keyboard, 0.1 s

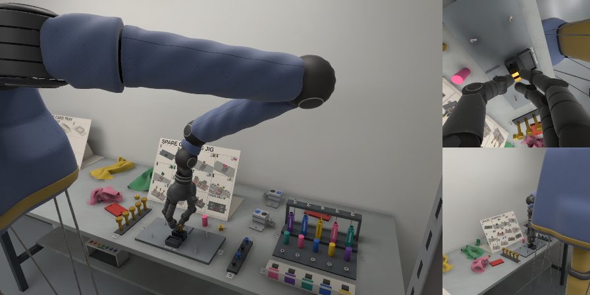R -178 662 887, -19 98 -1, -81 -16 -57, 3, tips 0 -15 176, 15 14 178, -15 7 177. Base. Camera 1543, -1 38 92, 100 3 0

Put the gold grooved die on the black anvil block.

> f1 x3
